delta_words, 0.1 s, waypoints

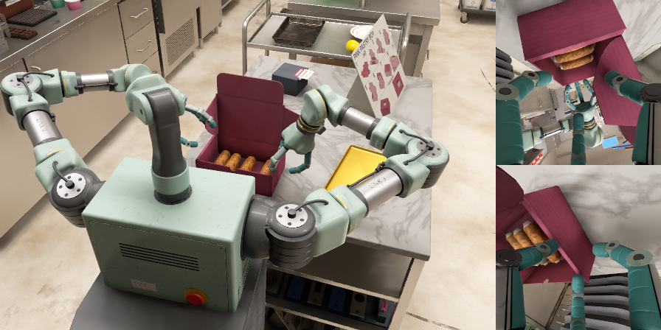R 101 780 980, -34 93 13, 15 19 -97, 54, tips 0 -38 146, 26 15 145, -33 18 144. L -129 716 1063, 76 64 -11, 6 10 99, 79, tips 0 48 147, 41 -24 147, -41 -24 147. Base. Camera 867, 0 62 78, 100 0 0

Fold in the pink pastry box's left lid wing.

R down 16 near 2 tipnear 1 tipright 1 close 13t500503500i502502500m504498501 L right 41 up 1 away 5 tipaway 6 ccw 3 tipright 3 open 1t500498500i500500500m500500500 B500500500
